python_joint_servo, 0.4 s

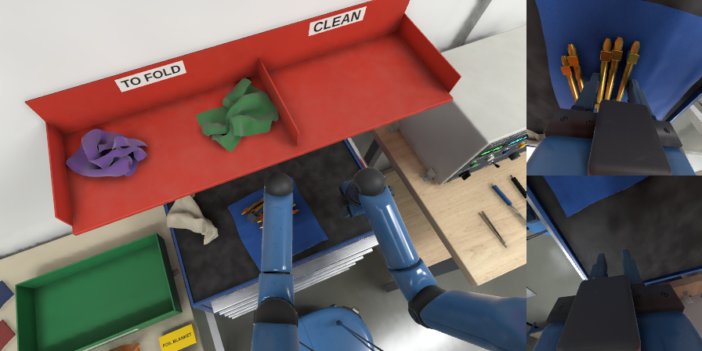R joints -4 5 109 0 -110 -81, 471 -189 62, 8 0 -100, 99 -9 8, 30. L joints -24 25 73 0 -98 -62, 545 11 17, 0 0 -100, -100 -8 0, 52. Torso joints 841. Base. Camera 238 157 991, 42 -14 -90, -37 -93 -2
right.servo_j([-0.069, 0.090, 1.906, -0.003, -1.916, -1.408])
right.gripper.move(0.030)
left.servo_j([-0.416, 0.439, 1.275, 0.000, -1.710, -1.074])
left.gripper.move(0.052)
torso.move(0.841)
base.move(0.000, 0.000, 0.000)

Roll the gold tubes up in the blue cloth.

left.servo_j([-0.415, 0.438, 1.276, 0.000, -1.712, -1.074])
left.gripper.move(0.042)
